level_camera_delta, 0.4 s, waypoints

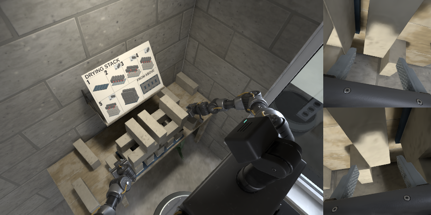R 235 1243 813, -50 77 39, -62 0 -79, 70. L -207 1236 400, -42 78 46, -73 0 -68, 74. Base. Camera 2068, 5 83 56, 100 -5 0

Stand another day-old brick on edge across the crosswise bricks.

R500500500 L501508500500500500500 B500500500
